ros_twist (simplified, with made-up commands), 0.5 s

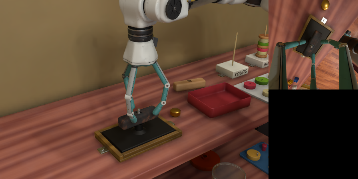R 478 98 83, -1 -1 -100, -100 5 1, 64, tips 0 -39 199, 33 19 200, -33 19 199. Camera -106 564 526, 71 -54 -45, -61 -79 0

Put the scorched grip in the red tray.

twist: {linear: {x: 0.000, y: 0.000, z: -0.015}, angular: {x: 0.00, y: 0.00, z: 0.00}}
gripper: {position: 0.051}
thumb: {thumb_x: 0.000, thumb_y: 0.009, thumb_z: 0.001}
index: {index_x: -0.003, index_y: -0.002, index_z: 0.001}
middle: {middle_x: 0.007, middle_y: -0.003, middle_z: 0.001}
